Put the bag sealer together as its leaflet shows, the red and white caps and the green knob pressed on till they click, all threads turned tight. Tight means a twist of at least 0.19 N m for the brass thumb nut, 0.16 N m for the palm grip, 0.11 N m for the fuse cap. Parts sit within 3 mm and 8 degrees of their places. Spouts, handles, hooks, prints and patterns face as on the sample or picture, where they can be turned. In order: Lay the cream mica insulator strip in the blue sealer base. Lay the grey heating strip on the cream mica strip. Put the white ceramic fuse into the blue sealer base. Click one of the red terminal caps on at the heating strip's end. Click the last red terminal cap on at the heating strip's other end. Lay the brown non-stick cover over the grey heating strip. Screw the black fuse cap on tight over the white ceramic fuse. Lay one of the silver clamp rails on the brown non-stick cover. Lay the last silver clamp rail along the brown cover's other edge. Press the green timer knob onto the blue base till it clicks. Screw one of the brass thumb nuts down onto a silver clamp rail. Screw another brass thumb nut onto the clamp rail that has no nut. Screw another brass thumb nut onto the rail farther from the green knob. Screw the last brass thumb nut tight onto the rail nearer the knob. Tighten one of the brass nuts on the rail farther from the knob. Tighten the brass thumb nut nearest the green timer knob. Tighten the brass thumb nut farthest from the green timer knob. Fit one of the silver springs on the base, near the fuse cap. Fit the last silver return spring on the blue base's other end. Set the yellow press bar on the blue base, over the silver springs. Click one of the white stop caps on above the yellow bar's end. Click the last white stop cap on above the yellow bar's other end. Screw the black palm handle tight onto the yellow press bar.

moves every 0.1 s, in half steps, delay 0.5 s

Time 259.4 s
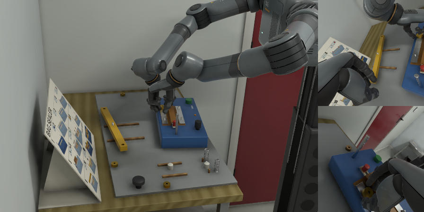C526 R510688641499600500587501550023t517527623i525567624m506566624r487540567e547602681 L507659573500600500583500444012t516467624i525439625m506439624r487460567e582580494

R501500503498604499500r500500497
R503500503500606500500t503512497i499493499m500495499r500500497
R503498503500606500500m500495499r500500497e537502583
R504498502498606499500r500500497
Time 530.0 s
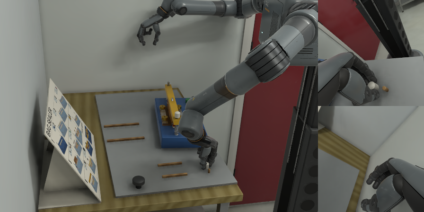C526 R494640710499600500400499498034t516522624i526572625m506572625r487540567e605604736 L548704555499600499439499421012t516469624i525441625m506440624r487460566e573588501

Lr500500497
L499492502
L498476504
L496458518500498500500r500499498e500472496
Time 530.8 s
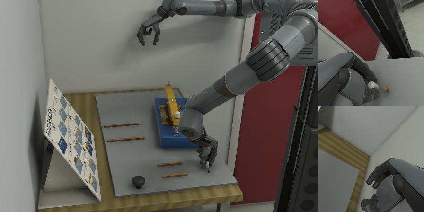C526 R494640710499600500400499498034t516522624i526572625m506572625r487540567e605604736 L548703555499600499439499421012t516469624i525441625m506440625r487460559e573587501

L474454587500490500500e469488525
L476458588500488500500e467492529
L475460590502488501500e460488539
L475462590502490501500
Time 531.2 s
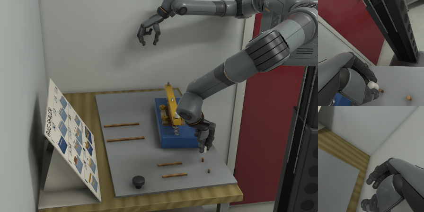C526 R494640710499600500400499498034t516522624i526572625m506572625r487540567e605604736 L546690565498600499443498418012t516469624i525441625m506440625r487459558e572581501

L474464591500490500500
L474468591500488500500
L474468591502488501500e463490553
L474468591502490501500t503490497m500504498r500499499e462486560
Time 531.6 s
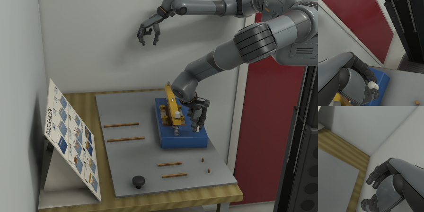C526 R494641710499600500400499498034t516522624i526572625m506572625r487540567e605603736 L540680585499600499450498413012t516469624i525441625m506440625r487458557e565578507

L475470594502490501500t503489497e465490563
L475474594500488500500i499508498e468496565
L472474595500488500500e472496571
L472476595502490501500t502488496i499509497m500504498e474496572
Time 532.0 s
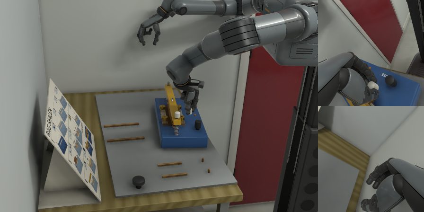C526 R494640710499600500400499498034t516522624i526572625m506572625r487540567e605603736 L534672608499600499458499409012t516469624i525441625m506440625r487458557e554575520

L473478593502490501500t502487496e479498572
L473482593502488501500e485500577
L474484596501488503500
L473488598501490503500
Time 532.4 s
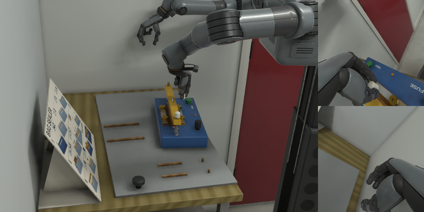C526 R494641710499600500400499498034t516522624i526572625m506572625r487540567e605603736 L529666626500600499465499406011t517468624i525441626m506441624r486457556e548574532

L473496598500490500500
L476508581500490500500e506522579
L482520558501492503500e508522559
L490520533e507518538
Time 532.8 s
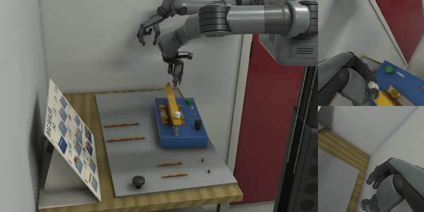C526 R494640710499600500400499498034t516522624i526572625m506572625r487540567e605603736 L522661650499600499474499403011t517468623i525441625m506441624r486457556e543574554

L496512509
hold
hold
hold
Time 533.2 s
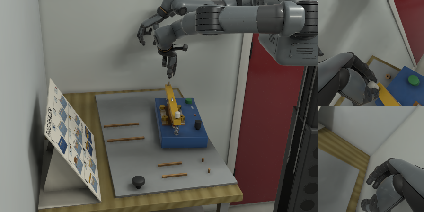C526 R494641710499600500400499498034t516522624i526572625m506572625r487540567e605603736 L518662667500600499480499402011t517468623i525441625m506441624r486457556e543578568

hold
L499506502504500491500
L499514502505500485500
L498516499503500488500
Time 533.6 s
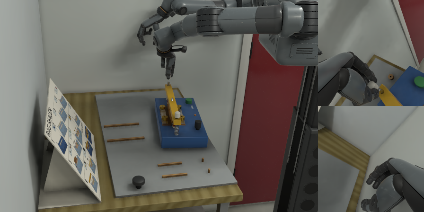C526 R494640710499600500400499498034t516522624i526572625m506572625r487540567e605603736 L517664670499600499481499402011t517468623i525441625m506441624r486457556e544581573

L500514500
L500510500t501487496
L502508501
L502508501
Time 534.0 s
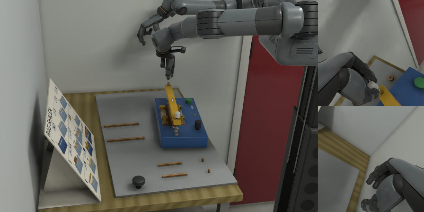C526 R494640710499600500400499498034t516522624i526572625m506572625r487540567e605603736 L517665670503600501481502402011t517468623i525441625m506441624r486457556e545583572

L501508498t502489498i499508498m500503499
Lt502491498i499507498
hold
hold
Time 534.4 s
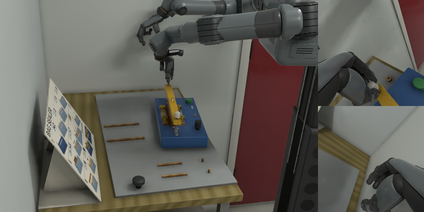C526 R494640710499600500400499498034t516522624i526572625m506572625r487540567e605603736 L517668670507600502481503402011t516468623i525441625m506441624r486457556e546587574

hold
L500500500
Lt502493498i500505498m500502499
L500506500t501498500i500502500m500501500
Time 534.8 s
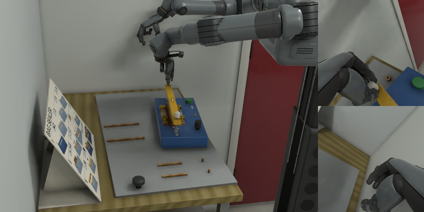C526 R494640710499600500400499498034t516522624i526572625m506572625r487540567e605603736 L517669670507600502481503402011t516468624i525441626m506440624r486457556e546588574

L500512500t500501500i500499500m500499500
Lt500501500i500499500m500498500
L500500500499500502500t500501500i500498500m500498500
L502490501499500508500t500502500i500498500m500497500
L503482499496498514500t500505500i501493500m500494500r500501502
L501478498498498510500i501493499m500496500r500501505
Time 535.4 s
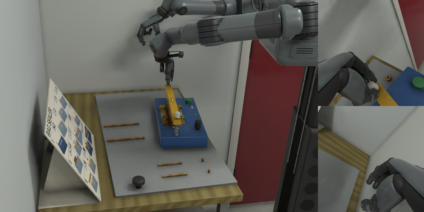C526 R494640710499600500400499498034t516522624i526572625m506572625r487540567e605603736 L517670670507600502481503402012t516469624i525441626m506440624r486457556e546589574

L503482499500500504500t501502500i501495499r500501505e495474496
L500490500t501499499r500501505
L500496500t501498500r500501505
Li500501500r500501505
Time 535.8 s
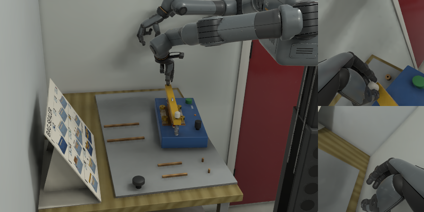C526 R494640710499600500400499498034t516522624i526572625m506572625r487540567e605603736 L517670670504600501481502402016t516471624i525439626m506438624r486457556e546588574

Lr500501504
Lt500497500i500503500m500503500
Lt500494500i499506500m500505500
L500500500498502499500
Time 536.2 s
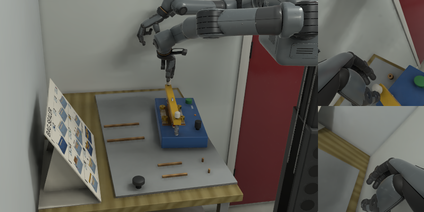C526 R494640710499600500400499498034t516522624i526572625m506572625r487540567e605603736 L517667670499600500482500402025t517474624i525432625m506434624r487458561e545582573

Lt500495500i499506500m500505500
L500500500500500500500t500495500i499506500m500505500
L501502498t500495500i499506500m500505500
Lt500495500i499507500m500505500
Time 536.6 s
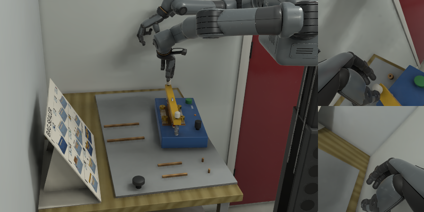C526 R494640710499600500400499498034t516522624i526572625m506572625r487540567e605603736 L517667670499600500482500402022t517473624i525434625m506434624r487460566e545582573

Lt500495500i499506500m500505500
L500508500t500495500i500504499m500505500
L500520500t500496499i500504499m500502499
L501530498t501492497i500505498m500504498r500500498
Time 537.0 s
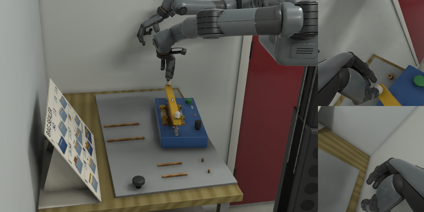C526 R494640710499600500400499498034t516522624i526572625m506572625r487540567e605603736 L517667670499600500481500402007t517465624i524442625m506441625r487460567e545583573

L502536496t501490497i499506499r500500497
L501538494t501491497
Lr500500497
L500538496r500500497
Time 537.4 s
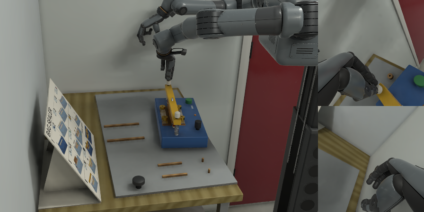C526 R494640710499600500400499498034t516522624i526572625m506572625r487540567e605603736 L517667670499600500481500402000t517461624i524448625m506447624r487460567e545583574

hold
hold
L496498498m500502500r500499499
L498492495t501494498i500501499m500500501r500499501
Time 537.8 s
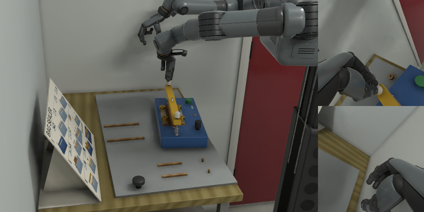C526 R495640710499600500400499498034t516522624i526572625m506572625r487540567e605603736 L517668670498600501482501402000t517461624i524449625m506447624r487460564e545584574

Lt500503500i501494500m500495501r500500503
L502496496t500508500i501491500m500491501r500501505
Li501488501m500492500r500501505
Li501494500m500495500r500500503
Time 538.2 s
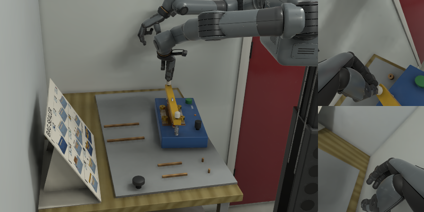C526 R495640710499600500400499498034t516522624i526572625m506572625r487540567e605603736 L517668670498600501482501402000t517462624i524449625m506447623r487460561e545584574

hold
hold
L497502501
L499502502
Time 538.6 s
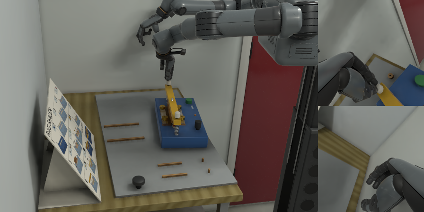C526 R494641710500600500400500498034t516522624i526572625m506572625r487540567e605603736 L517667670500600500481500402001t517462623i524445625m506444624r487460564e545583573

hold
hold
hold
hold
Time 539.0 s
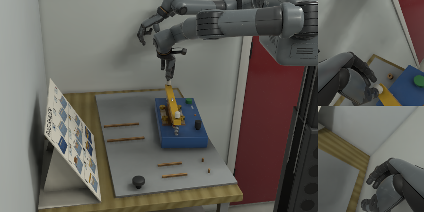C526 R494640710499600500400499498034t516522624i526572625m506572625r487540567e605603736 L517666670499600500481500402012t516467623i525439625m506439624r487460567e545583573

L497490488500498500500t500506500i501494500m500494500
L495480472500494500500t500512500i501489500m500489500
L490482440500488500500t500516500i502484500m500484500e489462447
L485492412500484500500t500516500i501485500m500485500e491456428
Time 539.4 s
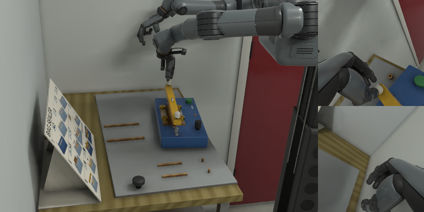C526 R494640710499600500400499498034t516522624i526572625m506572625r487540567e605603736 L517667670499600500481500402012t516467623i525439625m506439624r487460567e545584573

L481500397500480500500e496460417
L481506392500480500500e502468418
L483508393501480498500e509468423
L482510395499480497500
